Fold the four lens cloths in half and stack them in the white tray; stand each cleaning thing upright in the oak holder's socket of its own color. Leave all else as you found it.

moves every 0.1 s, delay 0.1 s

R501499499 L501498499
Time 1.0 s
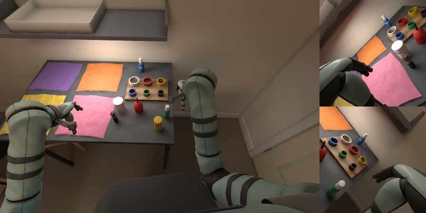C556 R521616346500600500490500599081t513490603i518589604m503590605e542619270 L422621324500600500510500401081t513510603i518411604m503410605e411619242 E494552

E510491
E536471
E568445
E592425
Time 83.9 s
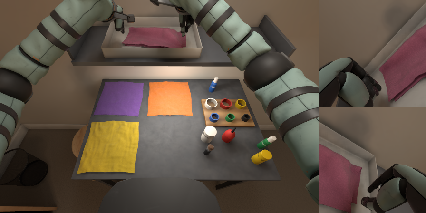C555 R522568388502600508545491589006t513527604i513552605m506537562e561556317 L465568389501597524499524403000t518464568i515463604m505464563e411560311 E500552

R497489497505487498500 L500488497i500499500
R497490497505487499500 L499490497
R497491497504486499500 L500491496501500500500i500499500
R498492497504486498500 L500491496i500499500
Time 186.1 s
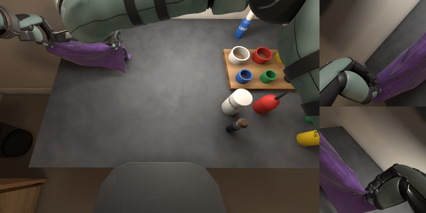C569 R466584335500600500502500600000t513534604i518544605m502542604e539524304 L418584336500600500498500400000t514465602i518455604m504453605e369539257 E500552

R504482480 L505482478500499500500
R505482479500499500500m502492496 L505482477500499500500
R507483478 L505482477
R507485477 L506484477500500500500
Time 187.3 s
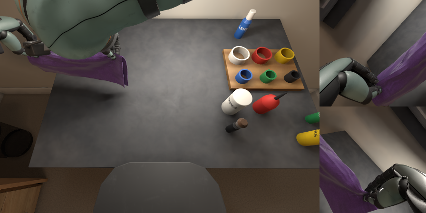C569 R470573319500600501501499600000t513534604i518543605m503541604e543510301 L422573319500600501499501400000t514465602i518455604m504453605e369519243 E500552

Ri498479489 L501498498
hold
hold
hold
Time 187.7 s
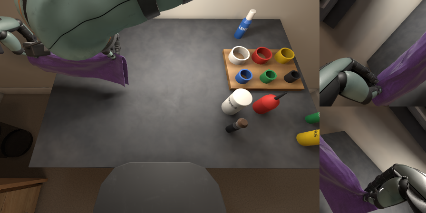C569 R470573319500600502501498600000t513534604i518543605m503541604e543510301 L422573319500600502499502400000t514465602i518455604m504453605e369519243 E500552

R501497499 L501496499
R501491498e498490495 L501490499501500500500e499499501
R501484498501500500500e497479491 L500484498e497496500
R501478497e498475489 L500479497501500500500e496495502
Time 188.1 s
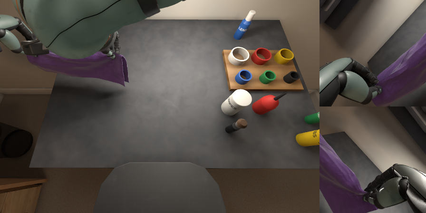C568 R470572321500600503501497600000t513534604i518543605m503541604e542509300 L422572321500600503498503400000t514465602i518455604m504453605e369522244 E500552

R501475497e498474489 L500476497e496495503
R501473499e499473489 L501473498e497494503
R501475500e499476490 L501474499e498494503
R502478500e499480492 L501478500e499492503
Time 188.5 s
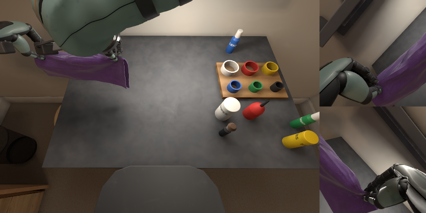C565 R470573327500600503501497600000t513534604i518543605m503541604e542507302 L422573328500600503498503400000t514465602i518455604m504453605e368528251 E500552

R501479499e499481493 L501479500e499491502
R501479499e499481493 L501478499e499490501
R501479499e499480493 L501478498e500488501
R501479499e499480493 L501479499e501487501
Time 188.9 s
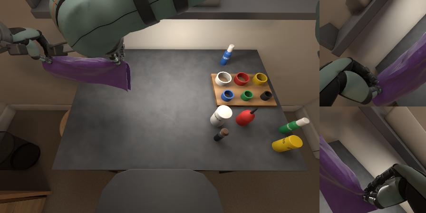C561 R470576334500600503501497600000t513534604i518543605m503541604e542511305 L422576335500600503498503400000t514465602i518455604m504453605e368536258 E500552

R501478499e499481493 L501479499e501486501
R502481499e499484495 L501480499e501488501
R502481500e499484495 L501480500e501487501
R501479500e499482494 L501479500e502485500
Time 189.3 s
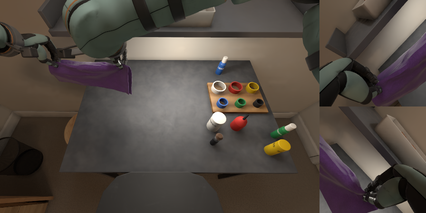C559 R471578339500600503501497600000t513534604i518543605m503541604e542512307 L422577340500600503498503400000t514465602i518455604m504453605e368539263 E500552

R501482499e499485495 L501481499e501487500
R501485499e499488497 L501485499e501490501
R501482499e499485496 L501482499e502487500
R501479499e498482495 L501479499e502483500
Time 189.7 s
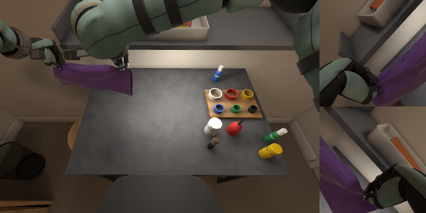C557 R471579343500600503501497600000t513534604i518543605m503541604e542512308 L422579344500600503498503400000t514465602i518455604m504453605e369540266 E500552

R501480499e499484496 L501480499e502483501
R501483499e499487497 L502482499e502484501
R502487499e499489498 L502487500e502487501
R502492500499500500500e499493499 L501492500499500500500e501492501
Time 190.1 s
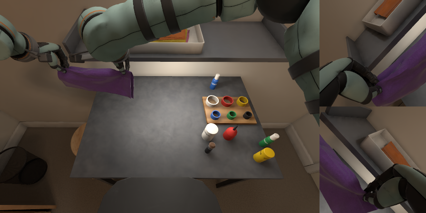C556 R471581347500600503501497600000t513534604i518543605m503541604e541514311 L423581348500600503498503400000t514465602i518455604m504453605e369542270 E500552

R501497500e499499500 Le502497500
L501499499
hold
hold
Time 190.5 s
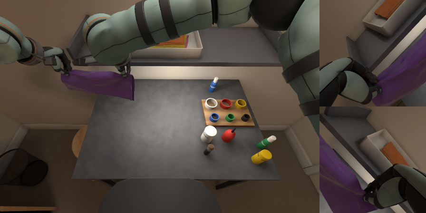C555 R471583348500600501501499600000t513534604i518543605m503541604e541516311 L422583348500600502498502400000t514465602i518455604m504453605e370543271 E500552

hold
hold
hold
hold
R506493498502500500500 L505493498502500500500
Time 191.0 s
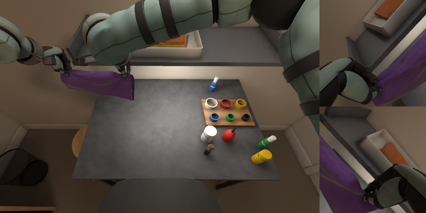C555 R471582348500600502501498600000t513534604i518543605m503541604e541515311 L422582348500600502498502400000t514465602i518455604m504453605e370543271 E500552

R511488497503500500500 L511488498503500500500
R518482497505500500500 L518482497505500500500
R523477497506500500500 L523477496506499500500
R525475496507500500500 L525475496507499500500
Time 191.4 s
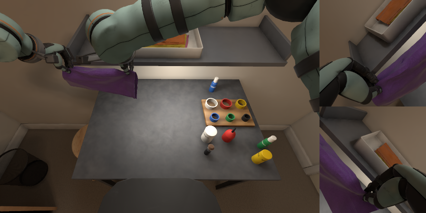C555 R476577347500600507501493600000t513534604i518543605m503541604e548509310 L428577348500600508499508400000t514465602i518455604m504453605e371542274 E500552

R525475496507500500500 L526475497507500500500
R524476498506501500500 L525475497506500500500
R524477498505501499500 L524476498505500500500
R525476498505500499500 L525477498505500500500
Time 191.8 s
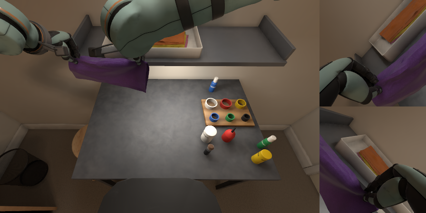C555 R488566347500598518501482598000t513534604i518543605m503541604e558501306 L440566347500598518499518402000t514465602i518455604m504453605e375540281 E500552

R526476499505500500500 L526477498505500500500
R526477500505500500500 L527477500505500500500i498518492
R526478500505500500500 L527477501505500500500
R526478501504500500500 L526477501505500500500i498518491
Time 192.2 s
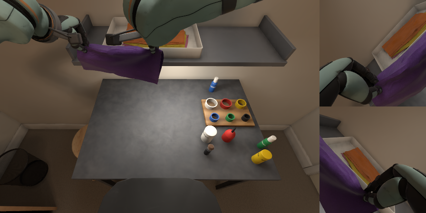C555 R497557347500597525501475597000t513534604i518543605m503541604e570497302 L450557348500597524499524403000t514466603i518456604m504454605e382537291 E500552

R526478503504500499500 L526477502505500500500t502475487m500510495
R525477504504500499500 L525477503504500500500
R524476505503500500500 L523477505504500500500
R521476509503501500500 L521476509503500500500i498518491
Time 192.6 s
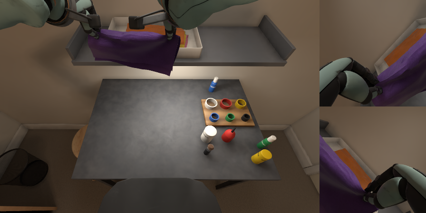C555 R508548349500595531501469595000t513534604i518543605m503541604e581495296 L460548350500595531500531405000t514466603i518456605m505454605e390532299 E500552

R518477513503501500500 L518477513503500500500
R514480515502500500500 L514480515
R511484514 L510483514t502474487m499510495
R507488510501500500500 L507488510501500500500
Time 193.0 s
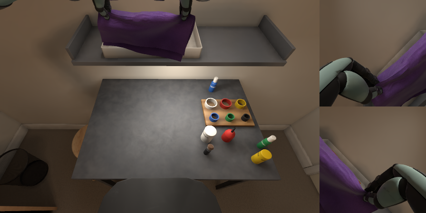C555 R516538356500594534501466594000t513534604i518543605m503541604e586496294 L468538357500594533499533406000t514466603i518457605m504454605e398528305 E500552

R504491506 L504492506
R501495502 L501495502t503474486i498519490m501511495
R500497500501500500500
L500498498501500500500t503474486
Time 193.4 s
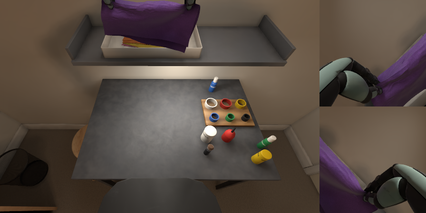C555 R517536358500594534501466594000t513534604i518543605m503541604e587496294 L469536359500594534499534406000t514466603i518456605m502454605e400528305 E500552

hold
Lt503473486
hold
R500499498
